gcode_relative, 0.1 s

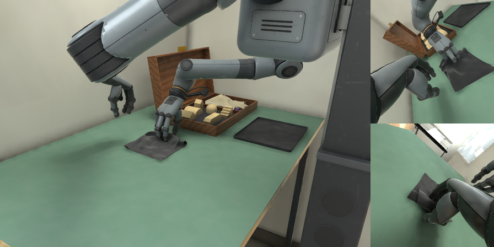R 444 -111 802, -1 10 -99, 2 99 10, 44, tips 17 17 124, 26 77 125, 6 77 124, -13 40 67. L 550 8 901, -1 0 -100, 3 100 0, 30, tips 17 -24 123, 26 -70 125, 6 -70 125, -13 -40 67. Base. Camera -128 745 1224, 48 -81 -34, -85 -52 4

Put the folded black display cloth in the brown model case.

T1 G91 G1 X0.0 Y0.0 Z-1.5
T2 G91 G1 X0.0 Y0.0 Z0.0 A0.0 B0.0 C0.0 S29.5
